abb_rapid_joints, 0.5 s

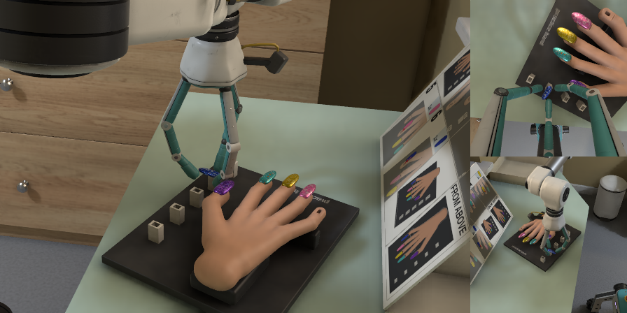R joints 98 28 -100 94 -90 80 9, 527 -24 44, 0 0 -100, -55 -84 0, 30, tips 0 -21 199, 19 11 200, -19 11 199. Torso joints 258. Camera 513 -759 509, 6 86 -51, 100 -4 4
MoveAbsJ [97.9,28.2,-100.0,93.9,-89.9,80.5,8.8], vmax, fine, tool0;
g_MoveTo 30.1;
Set_thumb [0.0,-21.2,199.3];
Set_index [18.6,10.9,199.5];
Set_middle [-18.5,10.9,199.2];
Set_torso [258.0];

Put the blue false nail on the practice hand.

MoveAbsJ [97.8,28.2,-100.0,94.0,-89.9,80.4,8.8], vmax, fine, tool0;
g_MoveTo 18.4;
Set_thumb [0.0,-15.3,199.2];
Set_index [11.9,7.4,199.5];
Set_middle [-12.8,8.0,199.2];
